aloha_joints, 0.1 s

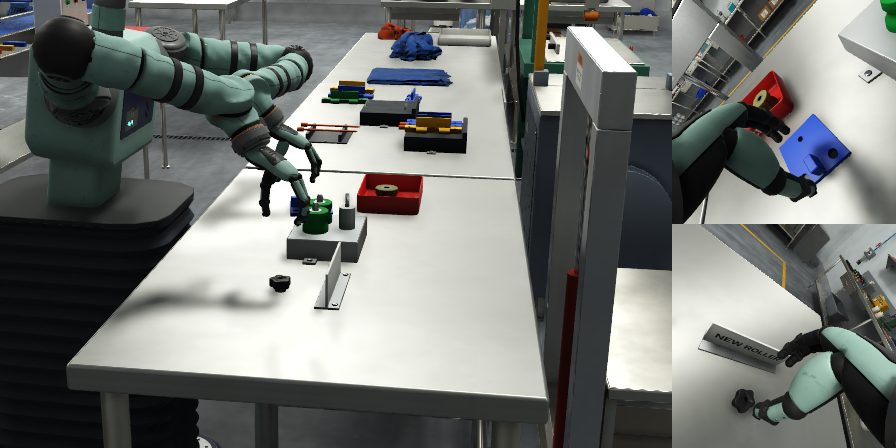R joints 118 95 -117 129 -142 75 -108, 467 -341 128, 0 1 -100, 90 -43 0, 56, tips 12 5 105, 20 73 106, 5 74 106. L joints 81 48 -74 136 93 -130 158, 405 92 73, 0 0 -100, -98 -19 0, 59, tips 13 -3 105, 20 -75 106, 5 -75 106. Torso joints 222. Base. Camera 777 -1846 603, -14 94 -31, 99 15 1
[1.410, 0.840, -1.290, 2.365, 1.622, -2.273, 2.756, 0.73, 0.013, -0.003, 0.105, 0.020, -0.075, 0.106, 0.005, -0.075, 0.106, 2.060, 1.651, -2.049, 2.252, -2.487, 1.306, -1.877, 0.69, 0.012, 0.005, 0.105, 0.020, 0.073, 0.106, 0.005, 0.074, 0.106, 0.222, 0.000, 0.000, 0.000]

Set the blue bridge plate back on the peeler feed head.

[1.408, 0.841, -1.289, 2.364, 1.620, -2.272, 2.752, 0.73, 0.013, -0.003, 0.105, 0.020, -0.074, 0.105, 0.005, -0.074, 0.106, 1.954, 1.629, -2.075, 2.226, -2.591, 1.264, -1.761, 0.70, 0.012, 0.005, 0.105, 0.020, 0.074, 0.106, 0.005, 0.074, 0.106, 0.222, 0.000, 0.000, 0.000]
